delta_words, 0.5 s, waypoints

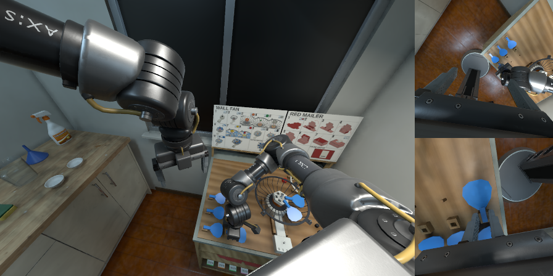R 110 736 224, 0 100 0, -18 0 -98, 22. L -67 334 245, 0 100 0, 93 0 37, 110. Base. Head -22 39. Camera 1636, 0 63 78, 100 0 0

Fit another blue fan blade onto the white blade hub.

R down 12 tipaway 0 B500500500
